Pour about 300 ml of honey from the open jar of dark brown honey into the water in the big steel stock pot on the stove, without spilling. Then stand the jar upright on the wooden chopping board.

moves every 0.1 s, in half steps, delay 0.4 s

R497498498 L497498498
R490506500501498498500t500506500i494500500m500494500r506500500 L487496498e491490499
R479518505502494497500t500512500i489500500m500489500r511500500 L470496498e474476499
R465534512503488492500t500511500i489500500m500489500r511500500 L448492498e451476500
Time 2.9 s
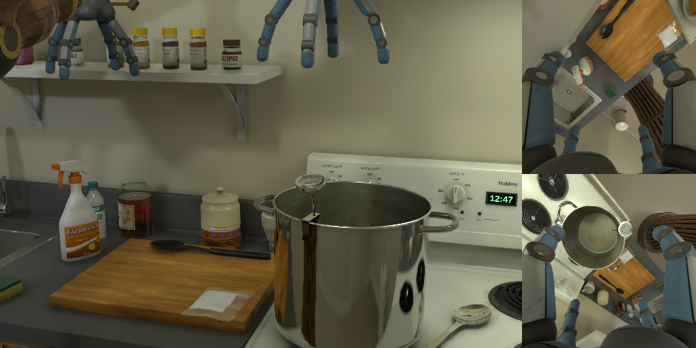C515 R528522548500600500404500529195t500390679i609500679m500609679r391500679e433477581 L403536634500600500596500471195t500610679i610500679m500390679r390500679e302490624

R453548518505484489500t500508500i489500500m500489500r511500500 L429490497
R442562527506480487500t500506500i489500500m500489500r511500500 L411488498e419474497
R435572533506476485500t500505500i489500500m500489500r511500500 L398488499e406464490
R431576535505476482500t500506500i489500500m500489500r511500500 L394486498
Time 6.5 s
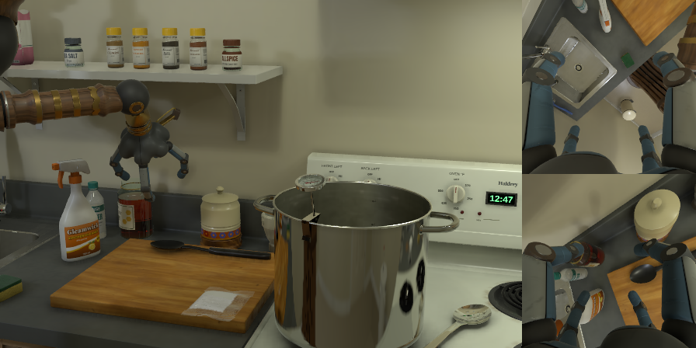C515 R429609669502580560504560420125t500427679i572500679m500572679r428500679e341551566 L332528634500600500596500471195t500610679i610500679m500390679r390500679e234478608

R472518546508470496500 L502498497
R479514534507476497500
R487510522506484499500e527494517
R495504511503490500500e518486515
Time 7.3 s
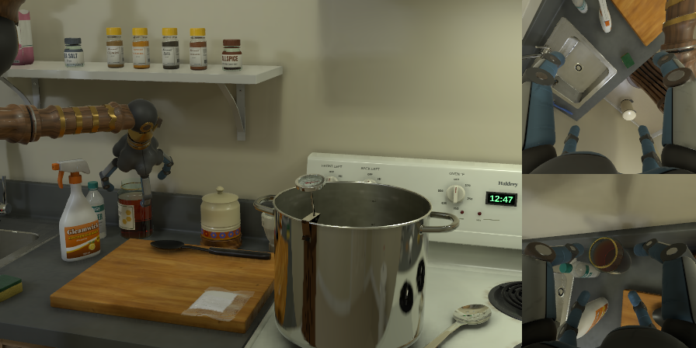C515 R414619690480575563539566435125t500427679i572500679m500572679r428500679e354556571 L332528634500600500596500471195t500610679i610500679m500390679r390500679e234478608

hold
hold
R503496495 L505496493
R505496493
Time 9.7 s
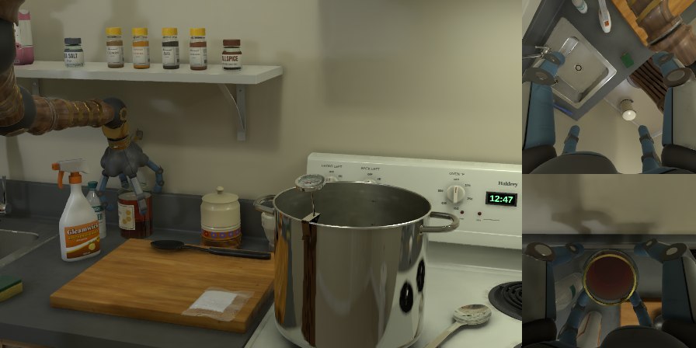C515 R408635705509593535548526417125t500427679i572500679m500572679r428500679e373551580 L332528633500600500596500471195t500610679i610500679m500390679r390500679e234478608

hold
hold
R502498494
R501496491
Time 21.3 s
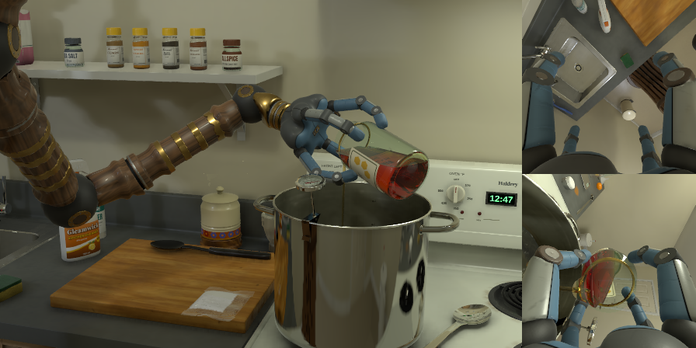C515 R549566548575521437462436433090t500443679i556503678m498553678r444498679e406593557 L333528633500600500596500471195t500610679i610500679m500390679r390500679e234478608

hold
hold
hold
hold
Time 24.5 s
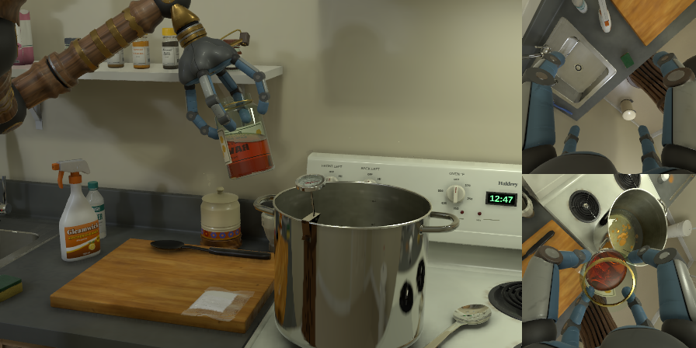C515 R487560588547587487476498403090t500443679i556503678m498554678r445499679e368550579 L332528633500600500596500471195t500610679i610500679m500390679r390500679e234478608

R442576527514502508500
R444578527514502508500
R448580525513500506500
R450582526511500508500e474538457
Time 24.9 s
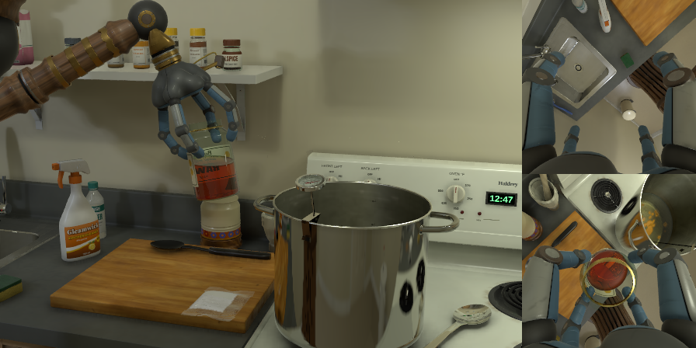C515 R470575596540591498475509403090t500444679i557503678m498554678r445499679e354555571 L332528633500600500596500471195t500610679i610500679m500390679r390500679e234478608

R454582527510500507500e478536458
R458584524511500505500
R465580519509500504500
R474570513508500503500
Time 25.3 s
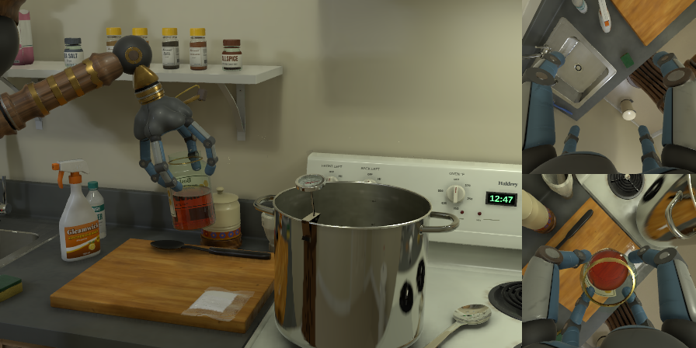C515 R458594603536593507474517405090t500444679i557503678m499554678r445499679e344563561 L332528633500600500596500471195t500610679i610500679m500390679r390500679e234478608

R485554507
R496540499
R501528496
R501520496
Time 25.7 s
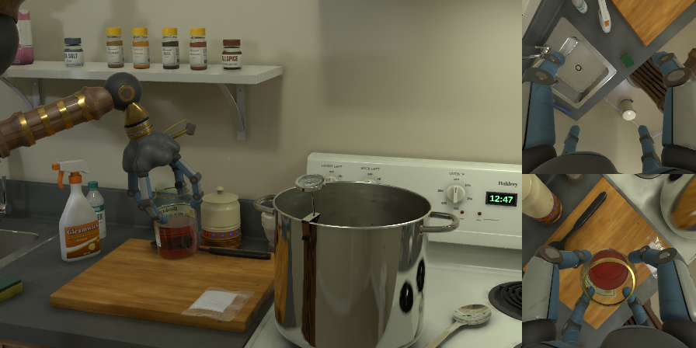C515 R449614609532594513472522406090t500444679i557503678m499554678r445500679e339571551 L332528633500600500596500471195t500610679i610500679m500390679r390500679e234478608

R500506497
hold
hold
hold
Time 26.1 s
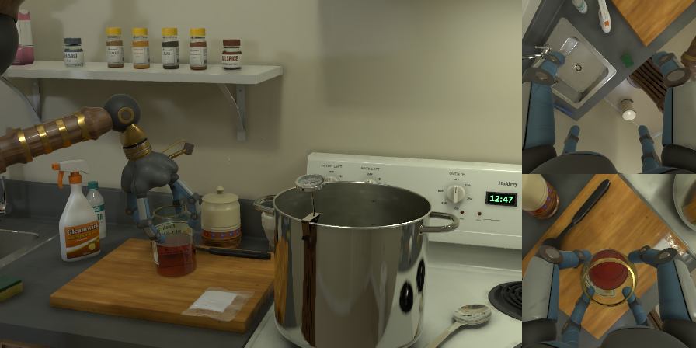C515 R448624610532594513472523407090t500444679i557503678m499554678r445500679e338576547 L333528633500600500596500471195t500610679i610500679m500390679r390500679e234478608

R501492496502500501500
hold
hold
R500492497503500500500
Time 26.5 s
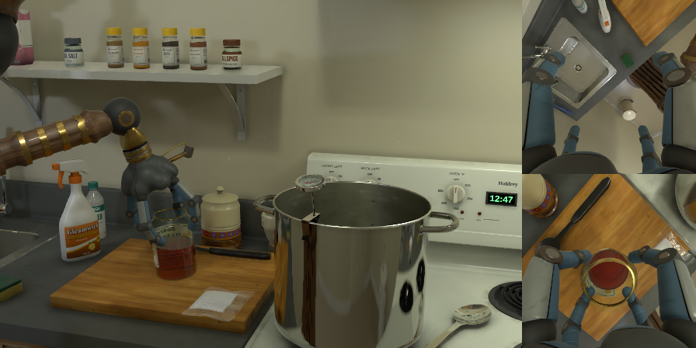C515 R448625610531594514472523407090t500444679i557503678m499554678r445500679e339576546 L332528633500600500596500471195t500610679i610500679m500390679r390500679e234478608

hold
hold
hold
hold
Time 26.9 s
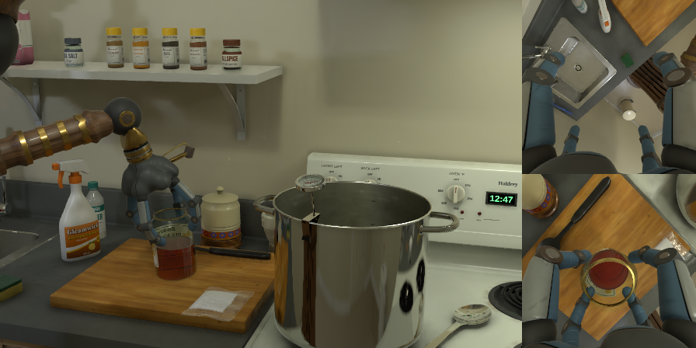C515 R448625610531594514472523407090t500444679i557503678m499554678r445500679e339576546 L333528633500600500596500471195t500610679i610500679m500390679r390500679e234478608

R501492496i467497489m500467488r536499487
hold
hold
hold
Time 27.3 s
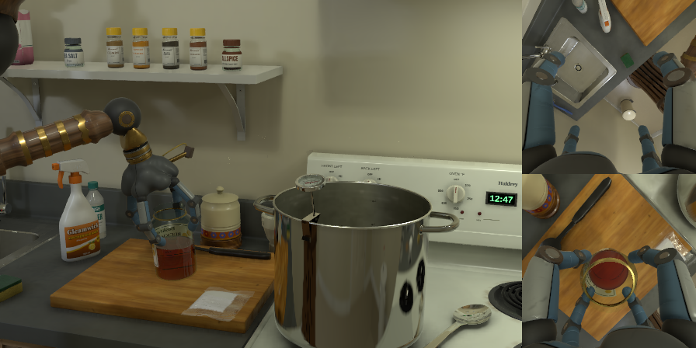C515 R448625610531594515472524407090t500444679i557503678m499554678r445500679e338576546 L332528633500600500596500471195t500610679i610500679m500390679r390500679e234478608

hold
hold
hold
hold
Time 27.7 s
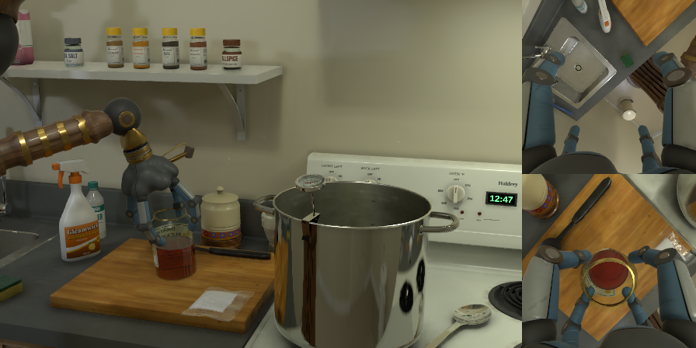C515 R448625610531594515472524407090t500444679i556504678m498554678r445499679e339576546 L333528633500600500596500471195t500610679i610500679m500390679r390500679e234478608

R501492496502500501500
R501496496498500506500
R502500497495500511500
R501502498496500509500
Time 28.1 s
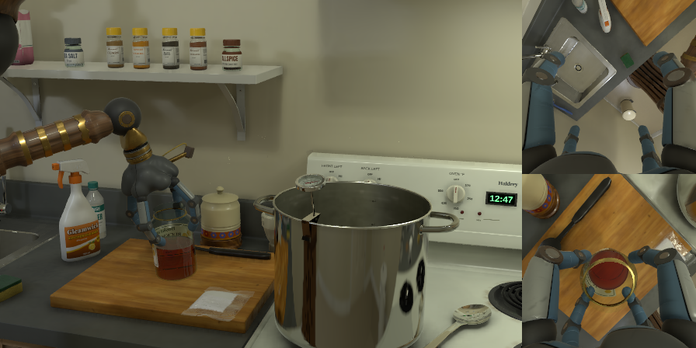C515 R448625610531594515472524407090t500444679i556504678m498554678r445499679e339576546 L332528633500600500596500471195t500610679i610500679m500390679r390500679e234478608

R501504498
R501504496
R499492494
hold
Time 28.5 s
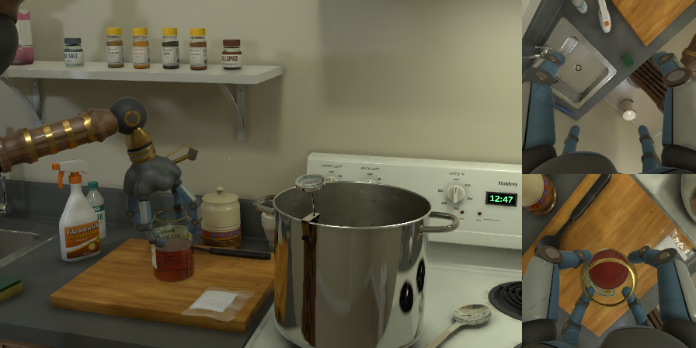C515 R448626610526596512471520406090t500444679i556504678m498554678r445499679e340575549 L332528633500600500596500471195t500610679i610500679m500390679r390500679e234478608

hold
hold
hold
hold
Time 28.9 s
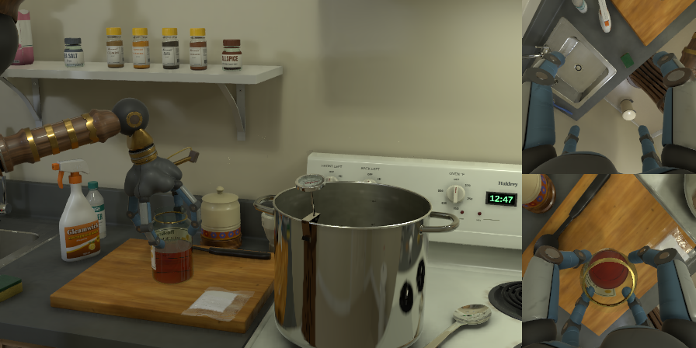C515 R448627610525596512471519406090t500444679i556504678m498554678r445499679e341574550 L332528633500600500596500471195t500610679i610500679m500390679r390500679e234478608

hold
hold
Rt500524493i471497491m501470490r533501489
R502500497t500511498i486498497m501486497r515500497
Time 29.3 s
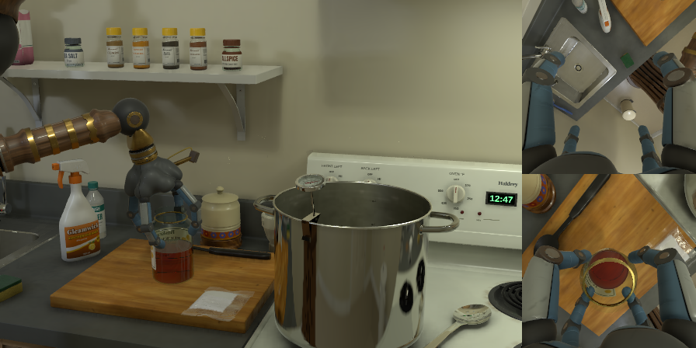C515 R448627610525596512471519406090t500444679i556504678m498554678r445499679e341574550 L333528633500600500596500471195t500610679i610500679m500390679r390500679e234478608

Rt500499500i500500501m500500501r500500501
R502500494i501500500m500501500r499500500
Rt500499500i501501500m500502500r499500500
R501500496t500500499i502501499m500502499r499501499
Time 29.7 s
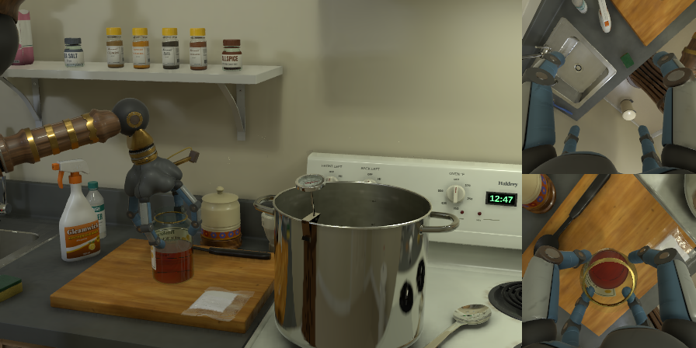C515 R448627610525596512471520406091t500444679i557504678m498554678r444499679e341574550 L332528633500600500596500471195t500610679i610500679m500390679r390500679e234478608

R501488496t500498500i504500500m500504500r497501500
R501472496t500493499i509498500m501511500r490501499
R502452494t500487499i514497500m501516501r486501500
R501436496t500482499i517497500m501519501r483500500
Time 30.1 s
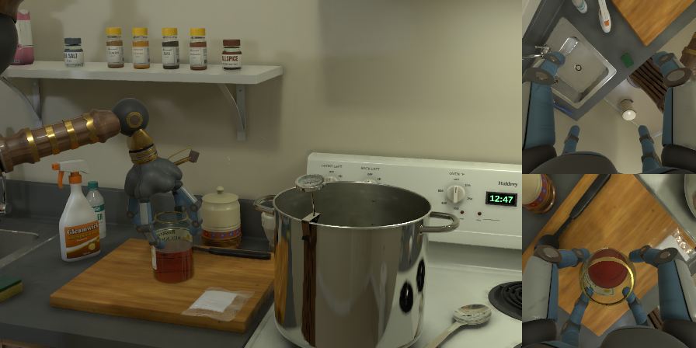C515 R448627610525596512471520406096t500439680i559504679m498555678r442499679e341574550 L332528633500600500596500471195t500610679i610500679m500390679r390500679e234478608

R500420497499500502500t500488500i513498500m501515500r486500500
R500410493
R497408480
R493414465t500501500r499500500
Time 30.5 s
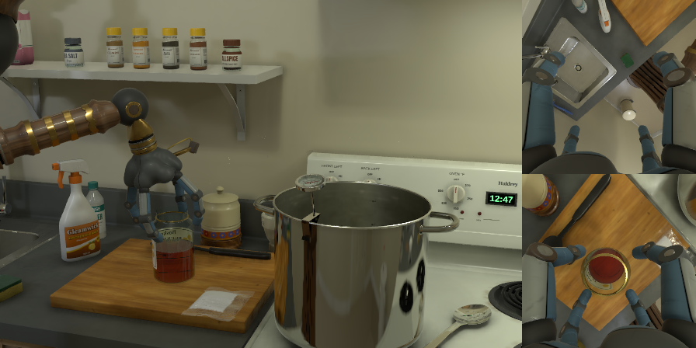C515 R448620610525596513471520406120t500429679i569502679m499568679r431500679e341572552 L332528633500600500596500471195t500610679i610500679m500390679r390500679e234478608

R490426459e490478508
R490440459
R494458467
R496472478
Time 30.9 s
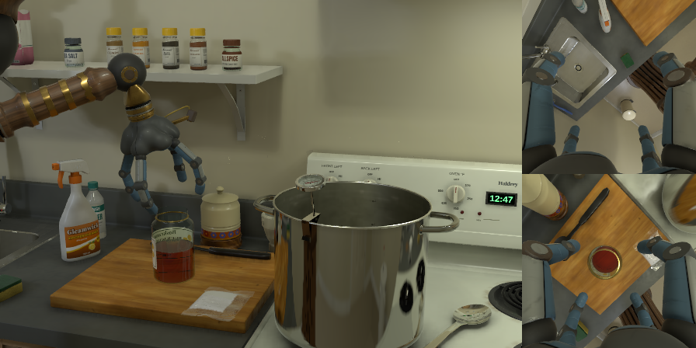C515 R447601607525596512471519406140t500420679i579500679m500579679r420500679e339563557 L332528633500600500596500471195t500610679i610500679m500390679r390500679e234478608

R498486489
R501496496
hold
hold
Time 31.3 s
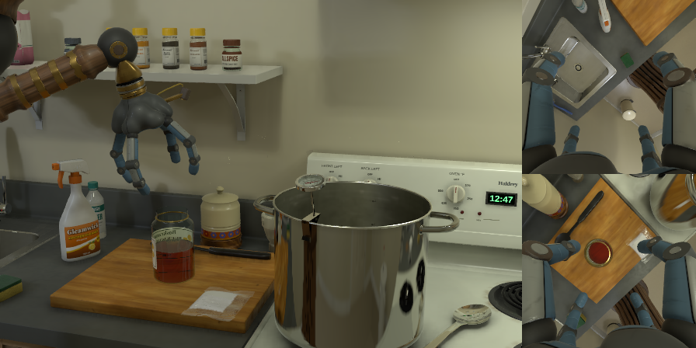C515 R445589600525596512471520406140t500420679i579500679m500580679r420500679e337559558 L332528633500600500596500471195t500610679i610500679m500390679r390500679e234478608

hold
hold
hold
R502500497
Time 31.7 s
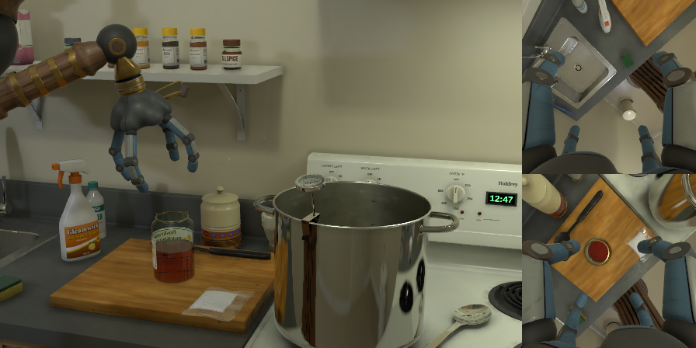C515 R445588600525596512471519406140t500420679i579500679m500580679r420500679e336558559 L332528633500600500596500471195t500610679i610500679m500390679r390500679e234478608

hold
hold
hold
hold
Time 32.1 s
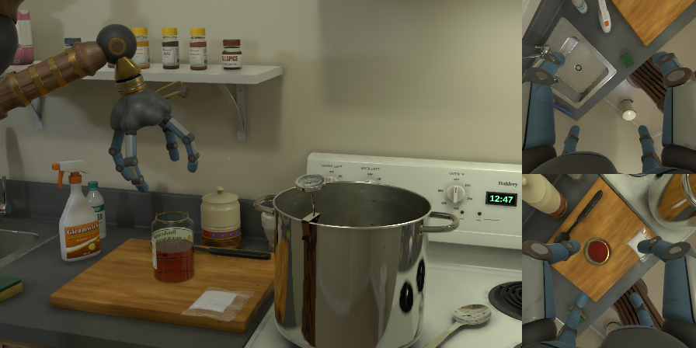C515 R445588599525596512471519406140t500420679i579500679m500580679r420500679e336558559 L332528633500600500596500471195t500610679i610500679m500390679r390500679e234478608

hold
hold
hold
hold
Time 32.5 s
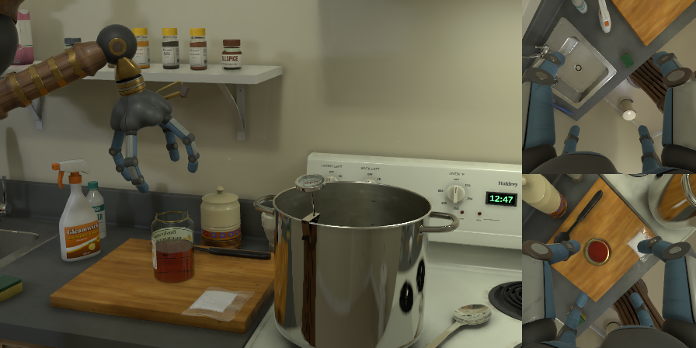C515 R445588599525596512471519406140t500420679i579500679m500580679r420500679e337558559 L332528633500600500596500471195t500610679i610500679m500390679r390500679e234478608

hold
hold
hold
hold
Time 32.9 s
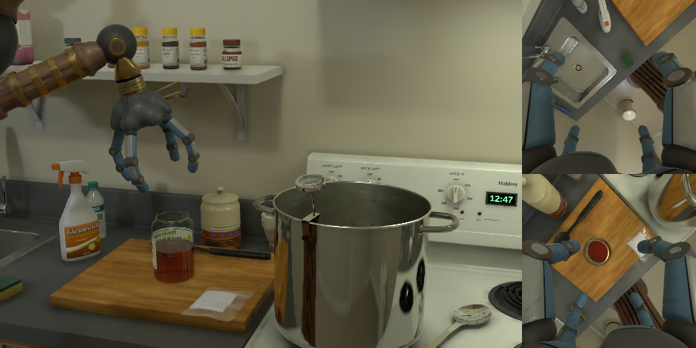C515 R445588599525596512471519406140t500420679i579500679m500580679r420500679e337558559 L332528633500600500596500471195t500610679i610500679m500390679r390500679e234478608

hold
hold
hold
hold
